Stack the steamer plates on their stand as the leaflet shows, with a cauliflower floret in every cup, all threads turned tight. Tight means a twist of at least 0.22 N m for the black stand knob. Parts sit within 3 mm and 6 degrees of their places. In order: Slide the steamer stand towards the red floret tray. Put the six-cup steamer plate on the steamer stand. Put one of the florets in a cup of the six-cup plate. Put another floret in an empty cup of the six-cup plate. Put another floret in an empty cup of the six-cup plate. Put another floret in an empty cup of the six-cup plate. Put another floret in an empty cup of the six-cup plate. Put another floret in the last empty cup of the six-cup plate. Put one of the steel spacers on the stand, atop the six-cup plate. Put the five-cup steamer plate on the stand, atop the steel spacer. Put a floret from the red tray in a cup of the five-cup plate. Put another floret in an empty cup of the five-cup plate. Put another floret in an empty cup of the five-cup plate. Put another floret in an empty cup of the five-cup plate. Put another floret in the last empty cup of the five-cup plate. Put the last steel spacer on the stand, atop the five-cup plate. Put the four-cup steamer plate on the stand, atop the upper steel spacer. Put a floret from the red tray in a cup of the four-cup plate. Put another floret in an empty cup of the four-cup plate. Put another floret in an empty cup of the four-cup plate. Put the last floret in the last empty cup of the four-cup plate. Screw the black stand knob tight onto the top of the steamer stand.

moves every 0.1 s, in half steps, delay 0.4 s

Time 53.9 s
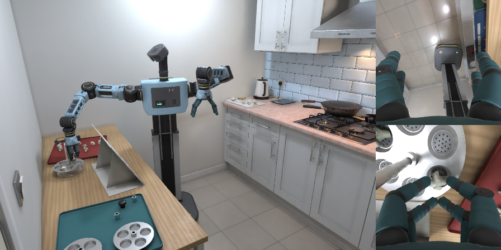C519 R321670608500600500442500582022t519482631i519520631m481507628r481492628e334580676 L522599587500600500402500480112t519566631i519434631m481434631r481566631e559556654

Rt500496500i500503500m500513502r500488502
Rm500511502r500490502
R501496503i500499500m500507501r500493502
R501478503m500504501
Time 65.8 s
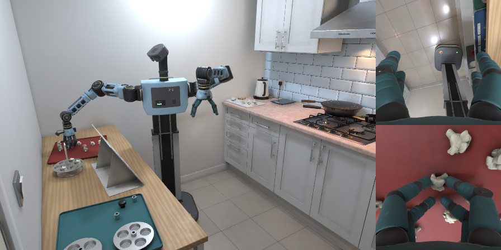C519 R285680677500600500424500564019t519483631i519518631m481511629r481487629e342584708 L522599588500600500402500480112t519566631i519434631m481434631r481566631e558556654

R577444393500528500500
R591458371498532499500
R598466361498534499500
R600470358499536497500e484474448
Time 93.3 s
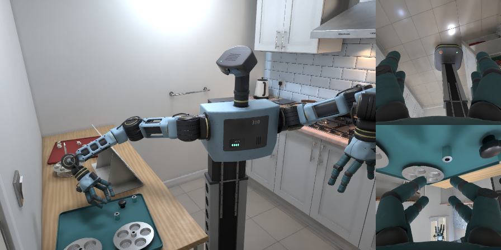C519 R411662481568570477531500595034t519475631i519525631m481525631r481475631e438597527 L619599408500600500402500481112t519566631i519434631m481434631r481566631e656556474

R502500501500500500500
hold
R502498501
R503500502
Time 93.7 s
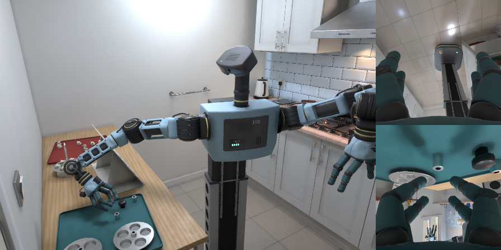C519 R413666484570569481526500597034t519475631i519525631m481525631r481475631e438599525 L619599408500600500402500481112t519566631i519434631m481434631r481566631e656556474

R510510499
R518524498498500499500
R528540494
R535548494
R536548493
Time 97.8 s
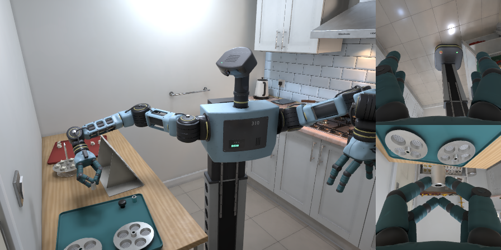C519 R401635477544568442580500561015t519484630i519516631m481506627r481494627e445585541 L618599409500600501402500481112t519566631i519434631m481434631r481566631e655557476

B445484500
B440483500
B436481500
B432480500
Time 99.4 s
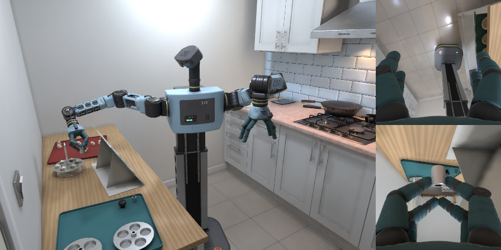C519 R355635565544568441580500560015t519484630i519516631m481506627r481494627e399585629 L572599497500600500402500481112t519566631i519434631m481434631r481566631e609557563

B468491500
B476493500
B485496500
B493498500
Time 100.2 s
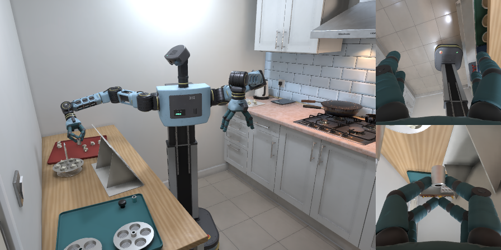C519 R339635596544567441580500560015t519484630i519516631m481506627r481494627e383585659 L556598528500600500402500481112t519566631i519434631m481434631r481566631e593557593

hold
hold
hold
hold
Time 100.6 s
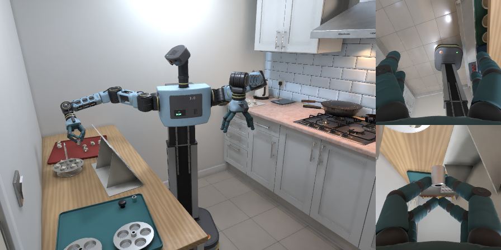C519 R339635595544568441580500560015t519484630i519516631m481506627r481494627e383585659 L556599527500600500402500481112t519566631i519434631m481434631r481566631e593557593

R483490496500510500500
R459482492500522500500
R426468485500542500500
R403460479500554500500
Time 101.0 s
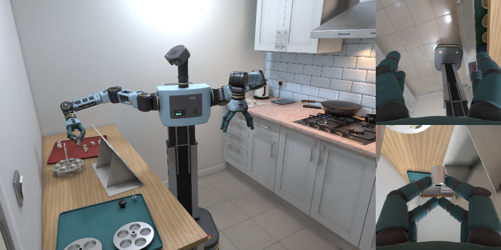C519 R339635595544568441580500560015t519484630i519516631m481506627r481494627e383585659 L556599527500600500402500481112t519566631i519434631m481434631r481566631e593557593

R403458479500554500500
R420464483500546500500
R449476490499530502500
hold
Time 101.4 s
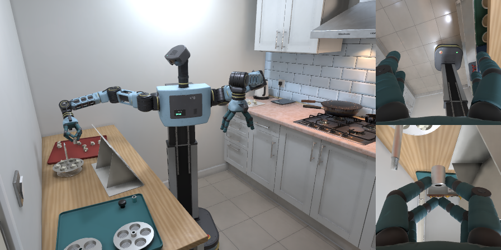C519 R332633594537568436587500550015t519484630i519516631m481506627r481494627e382585658 L556599527500600500402500481112t519566631i519434631m481434631r481566631e593557593

R491494499499508502500
hold
hold
hold
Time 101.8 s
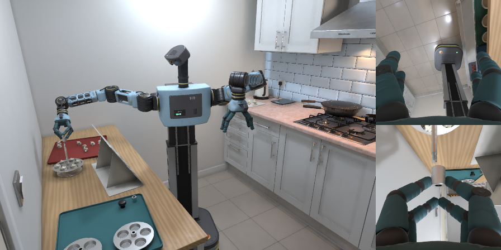C519 R319628591522568430596500529015t519485630i519516631m481506627r481494627e380583654 L556599527500600500402500481112t519566631i519434631m481434631r481566631e593557593

hold
R502502504
R502508504
R502512504
R501514503500502500500
R501514503
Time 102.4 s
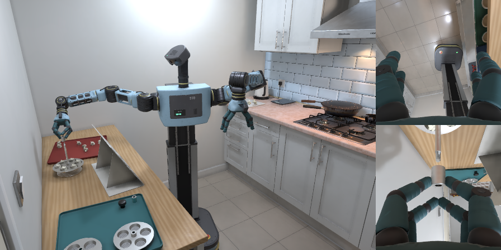C519 R319627590520568429596500527015t519485630i519516631m481506627r481494627e380583654 L556599527500600500402500481112t519566631i519434631m481434631r481566631e593557593

R501514503
R502514504
R503514502
R503514502
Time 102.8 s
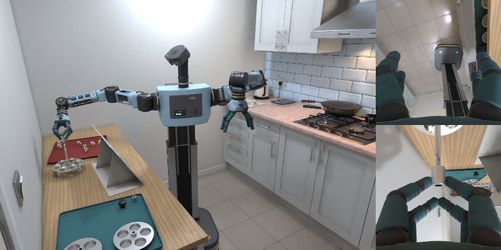C519 R319629591520568429596500527015t519485630i519516631m481506627r481494627e380583654 L556599527500600500402500481112t519566631i519434631m481434631r481566631e593557593

R502514501
R501514503
R501514503
R502514504
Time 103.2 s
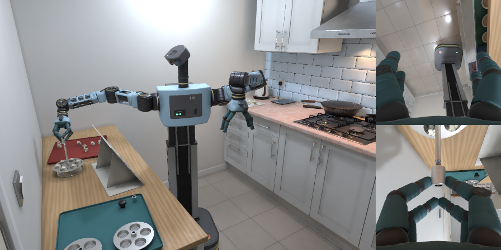C519 R318631591519568429597500526015t519485630i519516631m481506627r481494627e380584654 L556599527500600500402500481112t519566631i519434631m481434631r481566631e593557593

R503510502
R503506502
hold
hold
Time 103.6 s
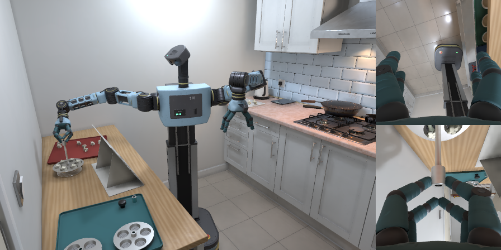C519 R318634591519568429597500526015t519485630i519516631m481506627r481494627e380585654 L556599527500600500402500481112t519566631i519434631m481434631r481566631e593557593

hold
R501516503
R501536503
R501562503
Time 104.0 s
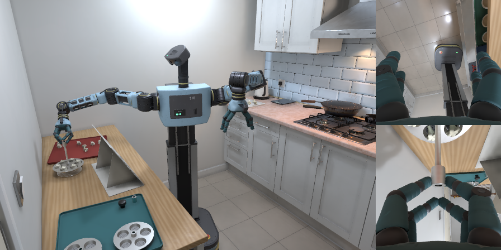C519 R319636591519568429597500526015t519485630i519516631m481506627r481494627e380586654 L556599527500600500402500481112t519566631i519434631m481434631r481566631e593557593

R501578503
R502588501
R503590502
R503582502
R503570502502500501500
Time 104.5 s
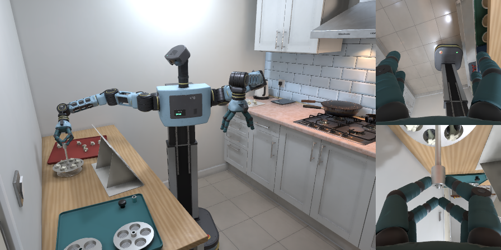C519 R318640591519568429597500526015t519485630i519516631m481506627r481494627e379588654 L556599527500600500402500481112t519566631i519434631m481434631r481566631e593557593

R502554501
R502540501t500507498i500486495m500496499r500504499
R501526503t500503499i500495498m500499499r500501499
Rt500499500i500501500m500501500r500499500
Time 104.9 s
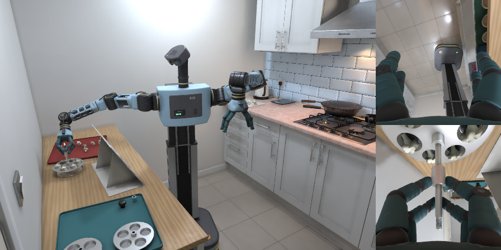C519 R318654591519567429596500526015t519485630i519516631m481506627r481494627e378595651 L556599527500600500402500481112t519566631i519434631m481434631r481566631e593557593

Rt500497500i500503500m500503500r500497500
Rt500495500i500505500m500505500r500495500
Rt500491500i500509499m500513502r500488502
Rt500494500i500507500m500514503r500487503
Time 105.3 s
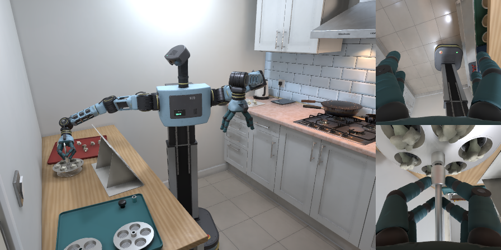C519 R318662590519568429596500526016t519484631i519516631m481507627r481494627e377599649 L556599527500600500402500481112t519566631i519434631m481434631r481566631e593557593

Ri500504500m500512503r500488503
Rr500492502
Rm500504501
R501496506r500497501
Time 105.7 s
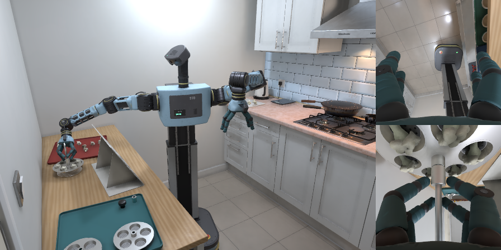C519 R318662591519568429596500526026t519479631i519521631m481512628r481488628e377599649 L556599527500600500402500481112t519566631i519434631m481434631r481566631e593557593

R497486522
R491472542
R486454565m500501500
R483436575500498500500
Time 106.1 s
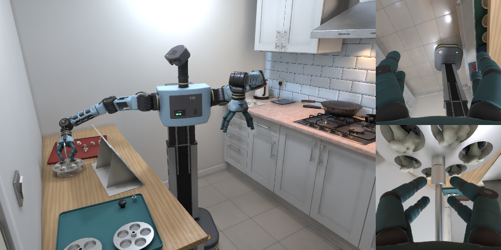C519 R318662591519568429596500526033t519475631i519525631m481523631r481477631e377599649 L556599527500600500402500481112t519566631i519434631m481434631r481566631e593557593

R492402559500496500500
R505372532503492499500e506440521
R523352491506486502500
R540352457509480504500
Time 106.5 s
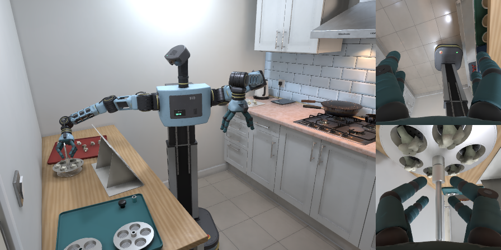C519 R317659595519568429597500526033t519475631i519525631m481524631r481475631e378598650 L556599527500600500402500481112t519566631i519434631m481434631r481566631e593557593

R567382417513468506500
R588422386517460507500
R602470364521452509500
R609506354521450512500
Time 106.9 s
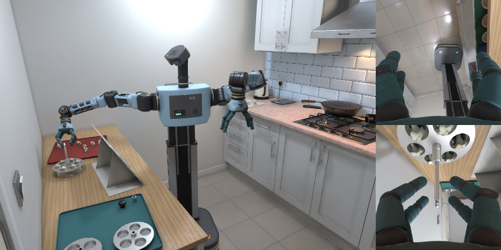C519 R316643602521569431596500529034t519475631i519525631m481525631r481475631e379589653 L556599527500600500402500481112t519566631i519434631m481434631r481566631e593557593

R611530355520450513500e473480443
R605540363517452514500
R589536388514460512500
R569528418511470509500
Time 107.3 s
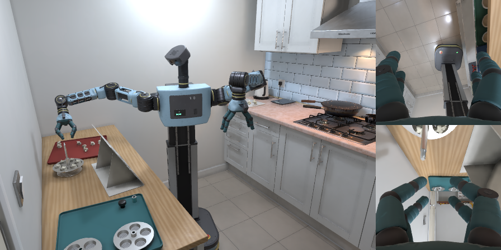C519 R327628588529576442589500546034t519475631i519525631m481525631r481475631e380577653 L556599527500600500402500481112t519566631i519434631m481434631r481566631e593557593

R544516452
R524508478
hold
hold
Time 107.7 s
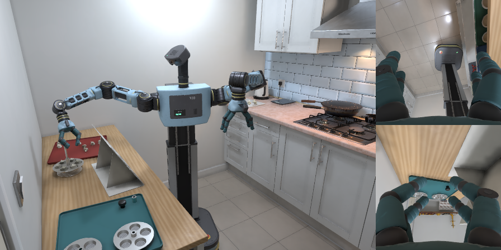C519 R343633566536584459574500567034t519475631i519525631m481525631r481475631e375574643 L556599527500600500402500481112t519566631i519434631m481434631r481566631e593557593

hold
hold
R502494501 L502496501
R502480501e498486499 L502482504e498482499
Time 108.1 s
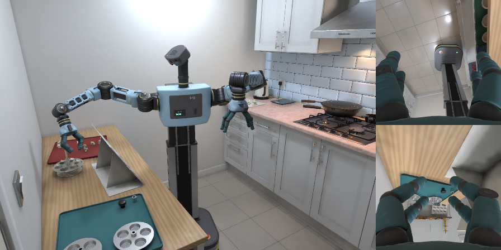C519 R348635560537586464569500572034t519475631i519525631m481525631r481475631e374574640 L556599527500600500402500481112t519566631i519434631m481434631r481566631e593557593

R501462503e498468499 L502462504e498464499
R501444503e498450499 L502444504e498448499
R502436504e498442499 L502436504e498442499
R502438504e499440497 L502440504e498442499
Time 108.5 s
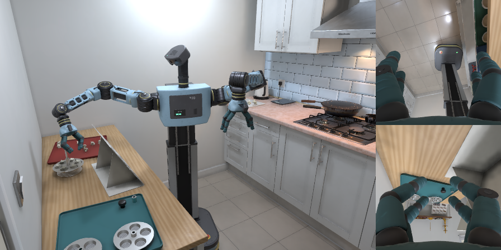C519 R348635560537586464569500572034t519475631i519525631m481525631r481475631e374574639 L556599527500600500402500481112t519566631i519434631m481434631r481566631e593557593

R503452502e499448497 L501454503e499450497
L501472503
hold
hold
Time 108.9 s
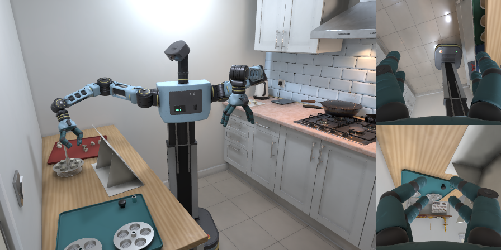C519 R348627560537586464569500572034t519475631i519525631m481525631r481475631e374568640 L556591527500600500402500481112t519566631i519434631m481434631r481566631e593550593

R501496503
L503498502
hold
hold
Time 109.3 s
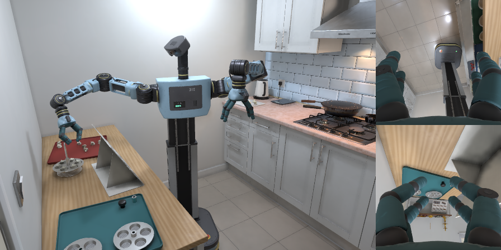C519 R348623560537586464569500572034t519475631i519525631m481525631r481475631e374561639 L556586527500600500402500481112t519566631i519434631m481434631r481566631e593544593

B501500500
B508502500
B520506501
B534510501
B544513501
B551515501
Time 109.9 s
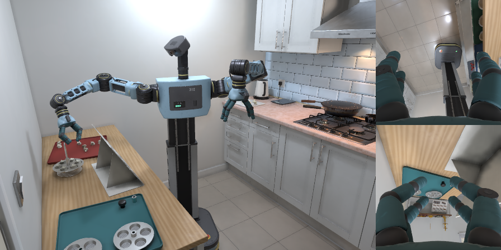C519 R348623560537586464569500572034t519475631i519525631m481525631r481475631e374561639 L556586527500600500402500481112t519566631i519434631m481434631r481566631e593544593

B553516502
B553516502
B548514501
B540512501
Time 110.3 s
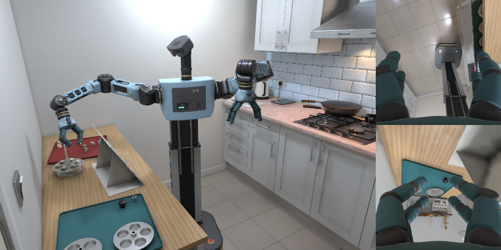C519 R355622547537586464569500572034t519475631i519525631m481525631r481475631e380561628 L563586515500600500402500481112t519566631i519434631m481434631r481566631e599544582

B529508501
B517505501
hold
hold
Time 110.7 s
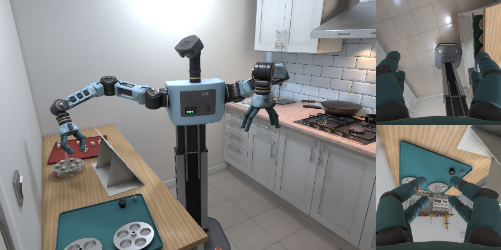C519 R366623526537586465569500573034t519475631i519525631m481525631r481475631e390561608 L574586494500600500402500480112t519566631i519434631m481434631r481566631e609544563

hold
hold
hold
hold
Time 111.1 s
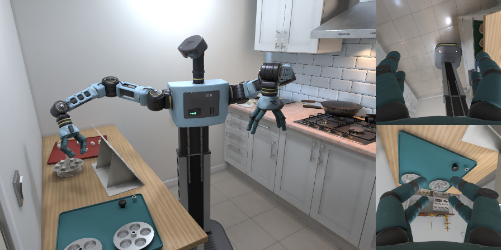C519 R369623520537586465569500573034t519475631i519525631m481525631r481475631e394561601 L577586489500600500402500480112t519566631i519434631m481434631r481566631e614544556

hold
hold
hold
R518504488501498503500
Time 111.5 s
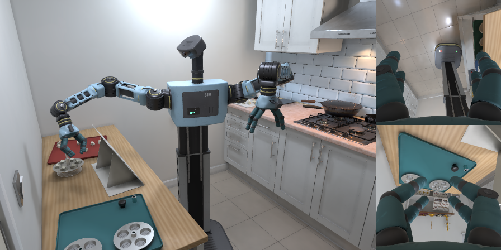C519 R369623521538586465569500573034t519475631i519525631m481525631r481475631e394561600 L577586490500600500402500480112t519566631i519434631m481434631r481566631e613544556

R540512466506496506500
R575526435509494511500
R601536411514492515500
R623544393515490517500
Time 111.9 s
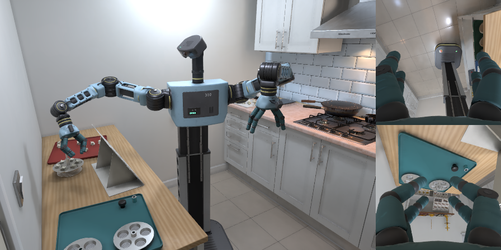C519 R369623521537586465569500573034t519475631i519525631m481525631r481475631e394561600 L577586490500600500402500480112t519566631i519434631m481434631r481566631e613544556

R633550385515490520500e480512402
R637556383515488520500
R640560382515488520500
R640564382514488522500
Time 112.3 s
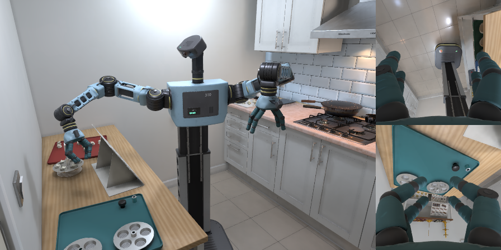C519 R380627511534590471566500575034t519475631i519525631m481525631r481475631e393560596 L577586490500600500402500480112t519566631i519434631m481434631r481566631e613544556

R637570383513490521500
R634576383511490522500
R633580385511490522500
R632586387511490522500 L502500504
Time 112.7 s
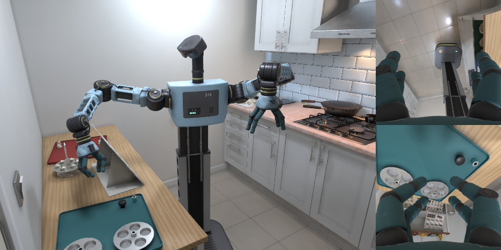C519 R400636492525595482561499579034t519475631i519525631m481525631r481475631e390563579 L577586490500600500402500480112t519566631i519434631m481434631r481566631e613544556

R631588388511490522500
R628590393511490522500e623592354
R622584399510492521500
R602570417507492519500
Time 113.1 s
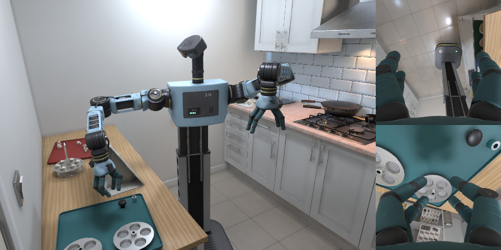C519 R420648474516598491556499583034t519475631i519525631m481525631r481475631e392578556 L577586490500600500402500480112t519566631i519434631m481434631r481566631e613544556

R579550437504494515500
R546530464
hold
hold
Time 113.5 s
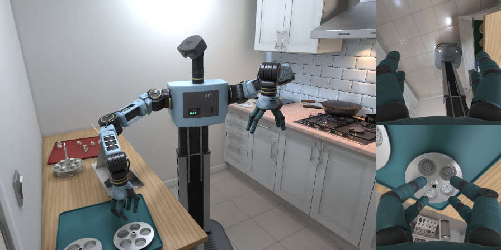C519 R439662457506600499552498585034t519475631i519525631m481525631r481475631e409595533 L577586489500600500402500480112t519566631i519434631m481434631r481566631e613544556

R502500501
R501498503499500502500
R502498501
hold
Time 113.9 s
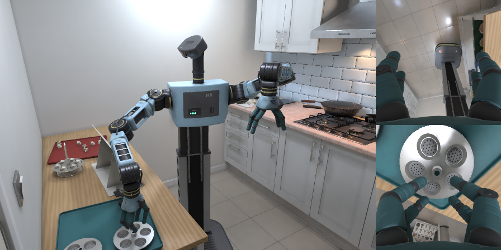C519 R447668451501600500550499587034t519475631i519525631m481525631r481475631e423598523 L577586490500600500402500480112t519566631i519434631m481434631r481566631e613544556

hold
R499522502
R500544500499498502500
R500564500
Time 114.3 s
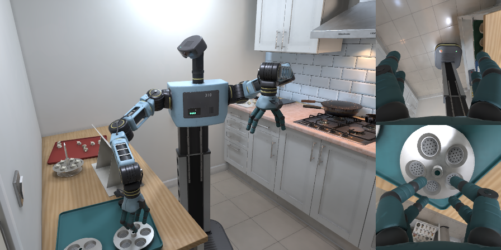C519 R447668451501600500550500587034t519475631i519525631m481525631r481475631e423598523 L577586490500600500402500480112t519566631i519434631m481434631r481566631e613544556

R502566501t500505500i500494500m500495500r500506500
R501548503t500511500i500488500m500489500r500512500
Rt500511500m500489500
Rt500503500i500494499m500495499r500506499
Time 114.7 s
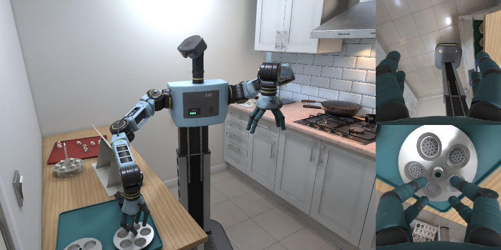C519 R447672451500600500550500587034t519475631i519525631m481525631r481475631e424599523 L577586490500600500402500480112t519566631i519434631m481434631r481566631e613544556

Rt500504498i500490496m500491497r500509496
R501500503t500508496i500484493m500487494r500513494
R501496503t500509496
R501476503t500510496i500484494m500491496r500509496
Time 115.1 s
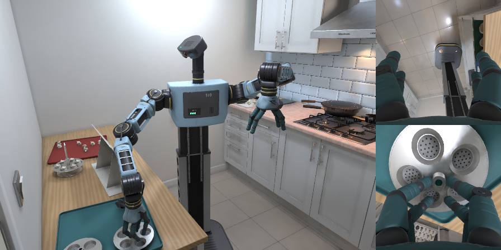C519 R447679450500600500549500587017t519484631i519517632m481516631r481485631e428602522 L577586490500600500402500480112t519566631i519434631m481434631r481566631e613544556

R499450502t500510497m500494498
R489410502500496500500
R474378502500490500500
R450356502500482500500
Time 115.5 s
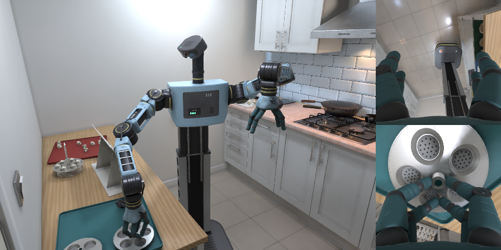C519 R447679450500600500549500587015t519484630i519516631m481507627r481494627e428603522 L577586490500600500402500480112t519566631i519434631m481434631r481566631e613544556

R425348500500472500500
R405348498502466501500
R395348499503460499500
R390350498503460499500
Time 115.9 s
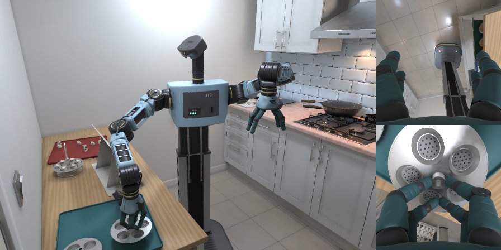C519 R445666450500600499547501588015t519485630i519516631m481507627r481494627e423599523 L577586490500600500402500480112t519566631i519434631m481434631r481566631e613544556

R391350501500458500500
R392354502500460500500
R400362502500462500500
R417384502502468501500
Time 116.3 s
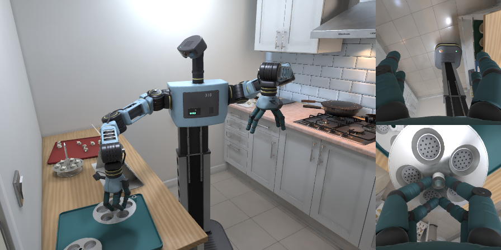C519 R430643449500600499531501595015t519485630i519516631m481507627r481494627e416590525 L577586490500600500402500480112t519566631i519434631m481434631r481566631e613544556

R438412502502476501500
R463446504501484503500
hold
R494488506
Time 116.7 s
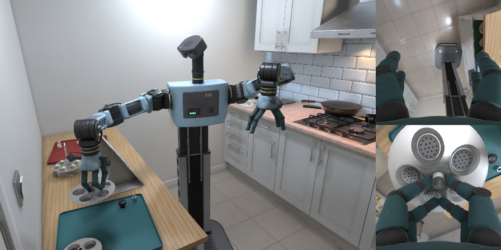C519 R414621449501600499510501599015t519485630i519516631m481507627r481494627e413581526 L577586490500600500402500480112t519566631i519434631m481434631r481566631e613544556

hold
hold
hold
hold
